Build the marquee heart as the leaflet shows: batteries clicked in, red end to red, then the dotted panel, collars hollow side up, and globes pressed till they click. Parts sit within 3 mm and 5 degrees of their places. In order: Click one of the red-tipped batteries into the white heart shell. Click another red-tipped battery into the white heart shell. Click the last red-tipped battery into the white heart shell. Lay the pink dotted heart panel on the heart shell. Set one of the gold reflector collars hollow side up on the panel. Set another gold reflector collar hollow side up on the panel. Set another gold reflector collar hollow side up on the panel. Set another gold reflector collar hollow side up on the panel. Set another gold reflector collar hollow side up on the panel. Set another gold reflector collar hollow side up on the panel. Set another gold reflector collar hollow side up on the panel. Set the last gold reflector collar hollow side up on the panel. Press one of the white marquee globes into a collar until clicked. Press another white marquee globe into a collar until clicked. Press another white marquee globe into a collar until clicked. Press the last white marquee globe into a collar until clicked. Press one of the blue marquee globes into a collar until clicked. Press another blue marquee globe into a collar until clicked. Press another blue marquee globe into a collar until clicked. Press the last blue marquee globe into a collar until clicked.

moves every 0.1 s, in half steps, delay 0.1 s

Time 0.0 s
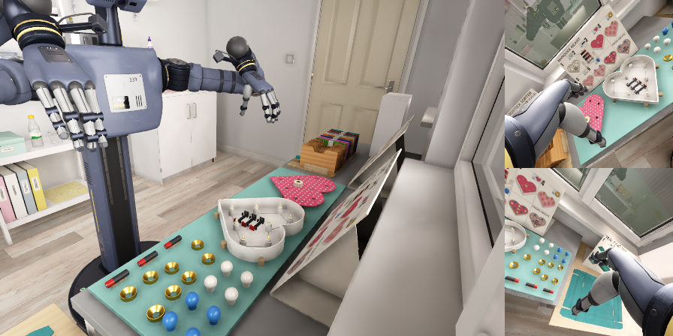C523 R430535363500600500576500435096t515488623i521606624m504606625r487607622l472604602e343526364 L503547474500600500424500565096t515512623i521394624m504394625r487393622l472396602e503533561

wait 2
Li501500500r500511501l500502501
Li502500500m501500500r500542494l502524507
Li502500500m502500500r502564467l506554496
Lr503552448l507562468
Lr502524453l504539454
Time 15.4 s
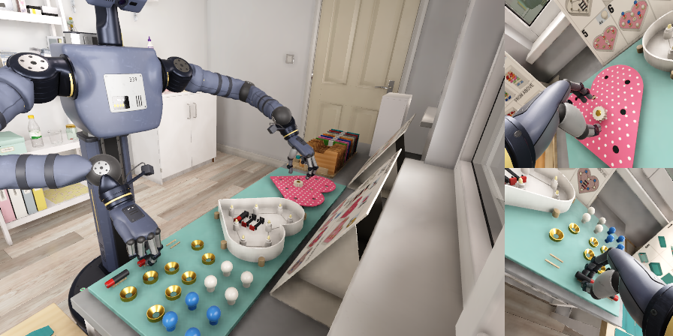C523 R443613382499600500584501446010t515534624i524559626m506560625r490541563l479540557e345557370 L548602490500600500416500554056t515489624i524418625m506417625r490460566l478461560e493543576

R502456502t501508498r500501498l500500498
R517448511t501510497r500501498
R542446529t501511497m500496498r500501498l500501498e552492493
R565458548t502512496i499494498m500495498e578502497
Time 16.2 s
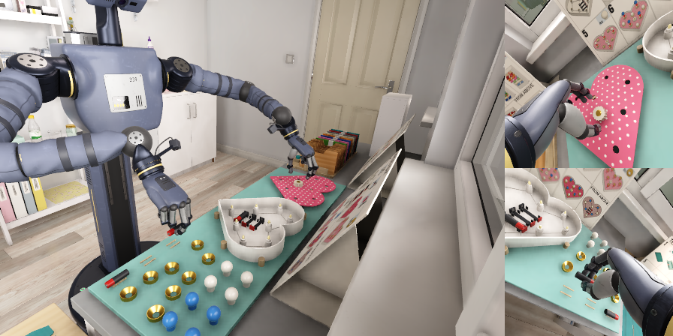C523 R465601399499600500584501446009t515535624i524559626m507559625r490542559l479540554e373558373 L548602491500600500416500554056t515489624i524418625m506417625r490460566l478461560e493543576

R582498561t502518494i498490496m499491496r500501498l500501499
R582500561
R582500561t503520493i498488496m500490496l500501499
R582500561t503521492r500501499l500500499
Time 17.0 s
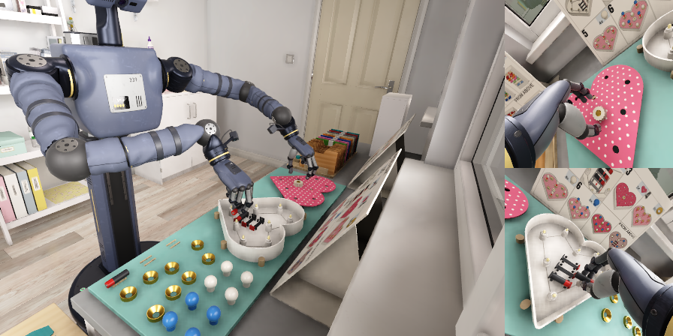C523 R499601424499600500584501446008t515535624i524558626m507559625r490543557l478541552e409559395 L548602491500600500416500554056t515489624i524418625m506417625r490460566l478461560e493543576

R523518517e518506523
R511516507e505504510
hold
hold
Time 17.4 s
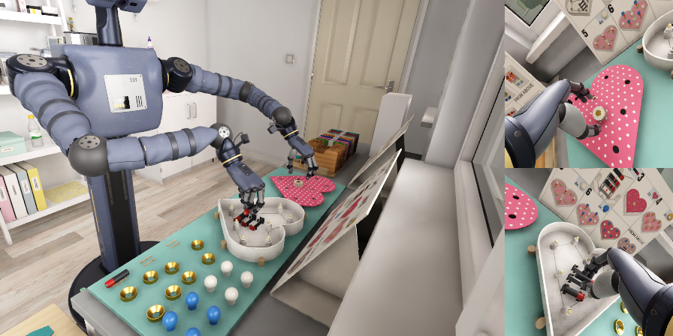C523 R502604427499600500584501446008t515535624i524558626m507559625r490543557l478541552e411559399 L548602490500600500416500554056t515489624i524418625m506417625r490460566l478461560e493543576

R498500500
hold
hold
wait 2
R500518500500504500500i498488495m498489495r500500499l500501499
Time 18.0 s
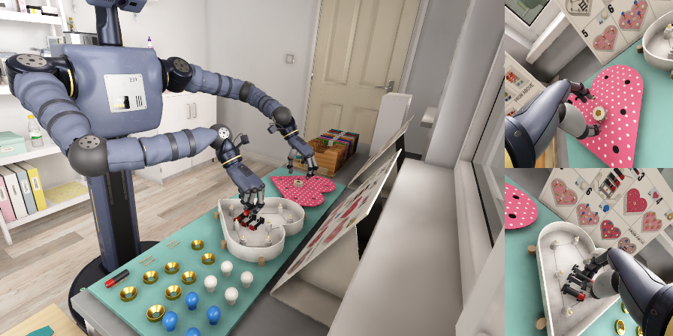C523 R502604427500600500584500446008t515535624i524558626m507559625r490543557l478541552e411559398 L548602491500600500416500554056t515489624i524418625m506417625r490460566l478461560e493543576

R500536498500508500500
R500536500
R500526500
R500524500
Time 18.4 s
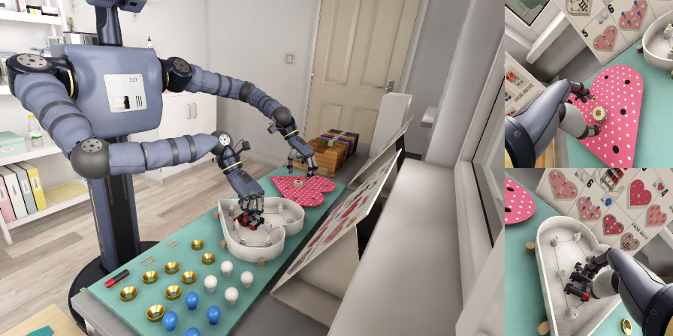C523 R502611427499600500582500443008t515535624i524558626m505559625r490543556l478542551e411563401 L548602491500600500416500554056t515489624i524418625m506417625r490460566l478461560e493543576

R500526498
R498534498
R498534498
R498534498
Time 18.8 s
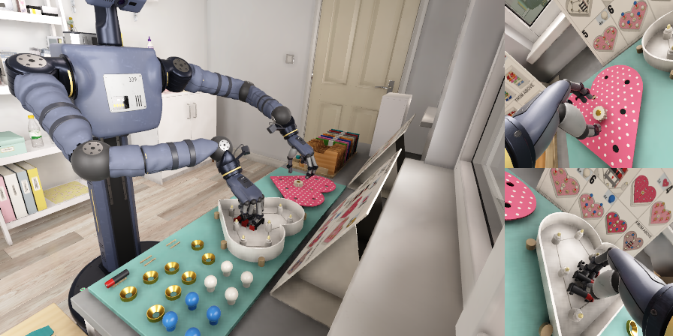C523 R503613427501600500582499443008t514534624i524557625m505558625r490543556l478542551e411564401 L547602491500600500416500554056t515489624i524418625m506417625r490460566l478461560e493543576

R498530498
R498516498
R496502498
R496500498
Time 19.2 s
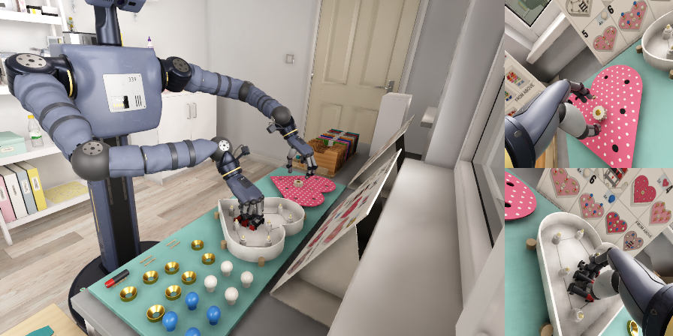C523 R503613427500600500582500443008t514534624i524557625m505558625r490543556l478542551e411564401 L548602491500600500416500554056t515489624i524418625m506417625r490460566l478461560e493543576

hold
hold
hold
R498500500t502516494i498492497m500493496
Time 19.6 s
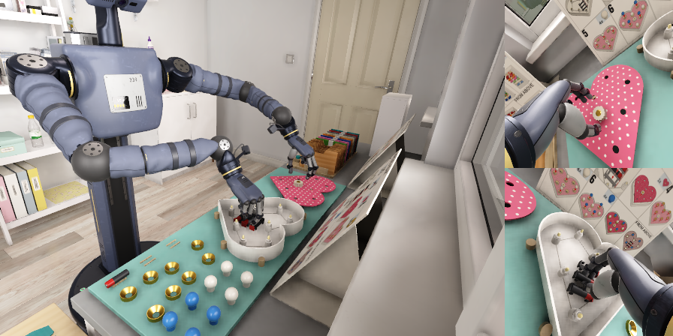C523 R502613427500600500582500443008t515535624i524557625m505558625r490543556l478542551e411564401 L548602491500600500416500554056t515489624i524418625m506417625r490460566l478461560e493543576

R498498500t500506498i499497499m500497499
Rt500499500i500501500m500501500
Rt500498500i500502500m500502500
Rt500497500i500503500m500503500
R500496500t500496500
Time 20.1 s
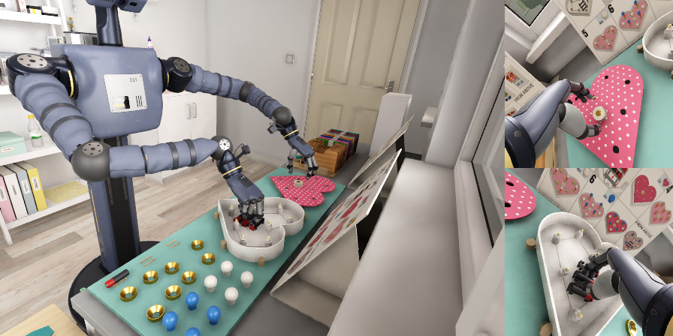C523 R502613427500600500582500443011t515534624i524560626m506561625r490543556l478542551e411564401 L548602491500600500416500554056t515489624i524418625m506417625r490460566l478461560e493543576

R500486500m500502500
R498474498t500495501m499502500
R494460496t500498501i500502500m500501500r500499502l500499501e501480486
R489450491r500497503l500499502e497476478
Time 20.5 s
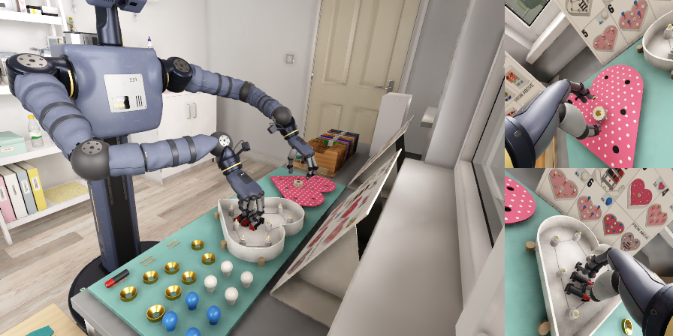C523 R502606426500600500582500443018t515529625i524562626m505563625r490542557l478542551e411561399 L548602491500600500416500554056t515489624i524418625m506417625r490460566l478461560e493543576

R466456472t500501500r500498506l501498505e475484460
R441470452r500500504l501499503e448494441
R426484439m501501500r500500503l501498505e432500436
R422496435r500500502l501499504e422502439
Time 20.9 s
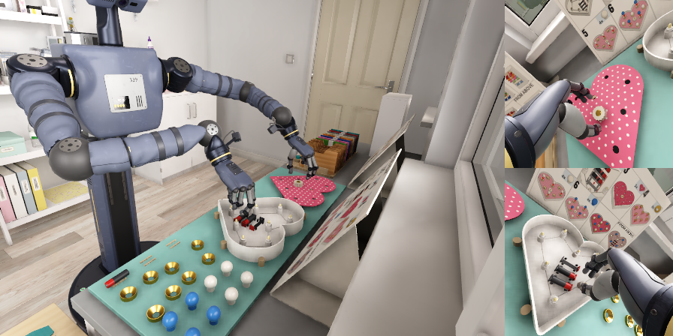C523 R489600415500600500582500443018t515530625i524563626m506563625r490541562l478539556e401559388 L548602490500600500416500554056t515489624i524418625m506417625r490460566l478461560e493543576

R422500437e416502443
R422500439502498500500r500500502e414498448
R422502437r500500502l500500501
R422500435
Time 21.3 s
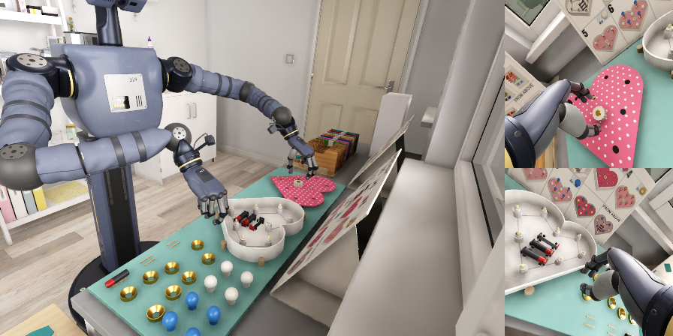C523 R472600401501600501583500444018t515530625i524563626m506564625r490541564l479539559e382559376 L548602491500600500416500554056t515489624i524418625m506417625r490460566l478461560e493543576

R422500437r500500502
R422500439500498502500
R422500437e404476474
R422500437e402470478
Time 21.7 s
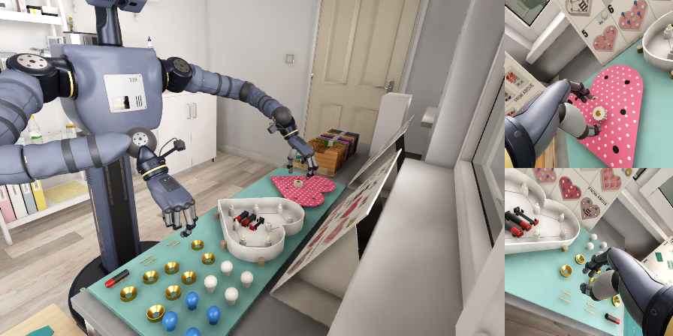C523 R456600389500600500583500445018t515530625i524563626m506564625r490541566l479539559e361556369 L548602491500600500416500554056t515489624i524418625m506417625r490460566l478461560e493543576

R422500437500498500500e403470486
R424500437e403470494
R424500437e406466500
R426502441e412464504
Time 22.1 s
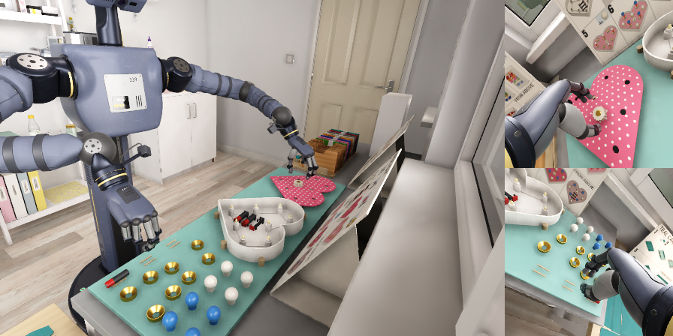C523 R439600375500600500584500445018t515530625i524563626m506564625r490541566l479539559e340549368 L548602490500600500416500554056t515489624i524418625m506417625r490460566l478461560e493542576

R443510454
R464516472
R485512487
hold
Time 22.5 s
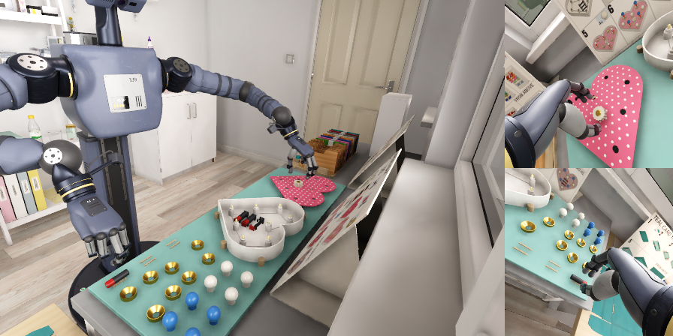C523 R431603368500600501584500445018t515530625i524563626m506564625r490541566l479539559e330545369 L548602490500600500416500554056t515489624i524418625m506417625r490460566l478461560e493543576

R500500498
hold
hold
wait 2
R504522496500498500500t500496500i500504500m500504500
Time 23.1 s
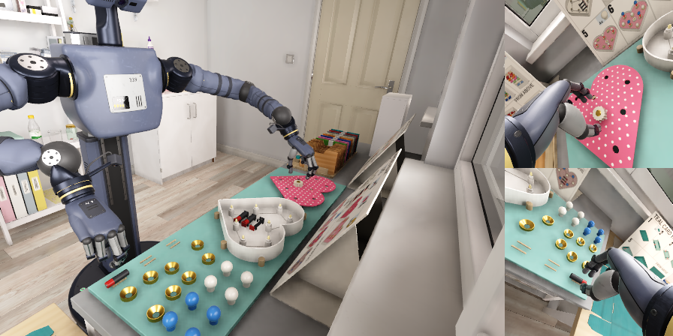C523 R431603368500600501584500445018t515530625i524563626m506564625r490541566l479539559e330545369 L548602490500600500416500554056t515489624i524418625m506417625r490460566l478461560e493543576

R507544491500496500500
R507548491
R506542496
R502530498
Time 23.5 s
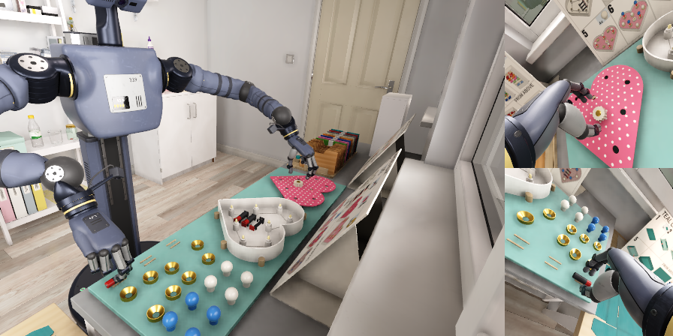C523 R432612366500600501585500447026t515526625i524567626m506568625r490541566l479539559e332549369 L548602490500600500416500554056t515489624i524418625m506417625r490460566l478461560e493543576

R500518500
R500506500
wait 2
Rt501507500i500494500m500495500
hold
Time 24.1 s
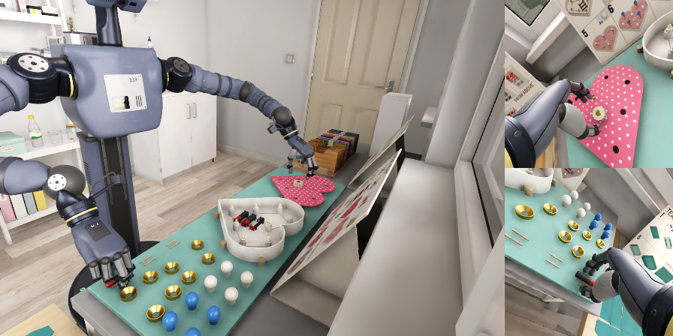C523 R432614366500600501585500447026t514526625i524567626m506568625r490541566l479539559e332550370 L548602491500600500416500554056t515489624i524418625m506417625r490460566l478461560e493543576

Ri500494500
R500502500t500506500i500494500m500495500
Rt500506500i500498500m500495500
Ri499499499m500495500
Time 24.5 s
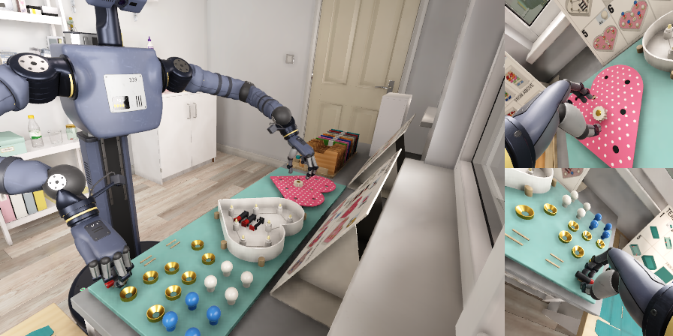C523 R432614366500600500585500447012t515533625i524560626m507561625r490541566l479539559e332550370 L548602491500600500416500554056t515489624i524418625m506417625r490460566l478461560e493543576

Rt500503499i499497499m500499500
Rt501509497i499493498m500497498r500500499l500500499
R498498500r500500497l500500498
R498490500
